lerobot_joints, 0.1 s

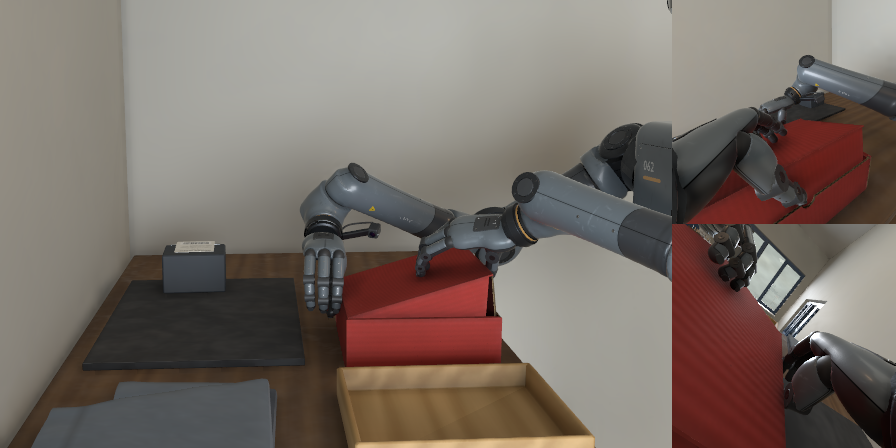R joints 47 25 -15 75 86 -76 -52, 672 -52 67, 9 42 -91, 17 89 42, 21, tips 17 28 124, 25 66 125, 6 66 124, -14 66 121. L joints 41 67 -37 127 -121 43 -121, 477 -5 131, 9 -57 -81, -91 28 -30, 81, tips 17 1 124, 28 -97 125, 6 -97 125, -17 -100 120. Torso joints 526. Base. Camera 915 1430 454, -16 -97 -17, -99 17 0
{"right_j1.pos": 47.5, "right_j2.pos": 25.0, "right_j3.pos": -14.6, "right_j4.pos": 75.1, "right_j5.pos": 86.5, "right_j6.pos": -75.5, "right_j7.pos": -52.3, "right_grip.pos": 22, "right_thumb_x.pos": 17.0, "right_thumb_y.pos": 27.8, "right_thumb_z.pos": 123.9, "right_index_x.pos": 25.2, "right_index_y.pos": 66.0, "right_index_z.pos": 125.1, "right_middle_x.pos": 5.6, "right_middle_y.pos": 65.6, "right_middle_z.pos": 124.1, "right_ring_x.pos": -14.3, "right_ring_y.pos": 66.1, "right_ring_z.pos": 121.3, "left_j1.pos": 41.4, "left_j2.pos": 66.7, "left_j3.pos": -36.7, "left_j4.pos": 126.9, "left_j5.pos": -120.5, "left_j6.pos": 42.6, "left_j7.pos": -121.4, "left_grip.pos": 85, "left_thumb_x.pos": 16.8, "left_thumb_y.pos": 1.1, "left_thumb_z.pos": 123.8, "left_index_x.pos": 28.1, "left_index_y.pos": -96.7, "left_index_z.pos": 124.8, "left_middle_x.pos": 5.6, "left_middle_y.pos": -96.9, "left_middle_z.pos": 124.9, "left_ring_x.pos": -17.4, "left_ring_y.pos": -100.4, "left_ring_z.pos": 120.1, "t1.pos": 526.4, "forward.pos": 0.0, "left.pos": 0.0, "turn_left.pos": 0.0}

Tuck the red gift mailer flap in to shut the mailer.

{"right_j1.pos": 48.5, "right_j2.pos": 25.0, "right_j3.pos": -14.4, "right_j4.pos": 74.1, "right_j5.pos": 86.6, "right_j6.pos": -75.8, "right_j7.pos": -52.4, "right_grip.pos": 22, "right_thumb_x.pos": 16.7, "right_thumb_y.pos": 27.7, "right_thumb_z.pos": 123.8, "right_index_x.pos": 25.2, "right_index_y.pos": 64.9, "right_index_z.pos": 125.1, "right_middle_x.pos": 5.6, "right_middle_y.pos": 65.8, "right_middle_z.pos": 124.2, "right_ring_x.pos": -14.0, "right_ring_y.pos": 65.7, "right_ring_z.pos": 121.3, "left_j1.pos": 42.4, "left_j2.pos": 67.2, "left_j3.pos": -37.6, "left_j4.pos": 125.9, "left_j5.pos": -113.6, "left_j6.pos": 45.7, "left_j7.pos": -122.3, "left_grip.pos": 84, "left_thumb_x.pos": 16.3, "left_thumb_y.pos": 0.8, "left_thumb_z.pos": 124.3, "left_index_x.pos": 28.1, "left_index_y.pos": -97.1, "left_index_z.pos": 125.3, "left_middle_x.pos": 5.6, "left_middle_y.pos": -96.3, "left_middle_z.pos": 124.9, "left_ring_x.pos": -16.9, "left_ring_y.pos": -95.5, "left_ring_z.pos": 121.1, "t1.pos": 526.3, "forward.pos": 0.0, "left.pos": 0.0, "turn_left.pos": 0.0}
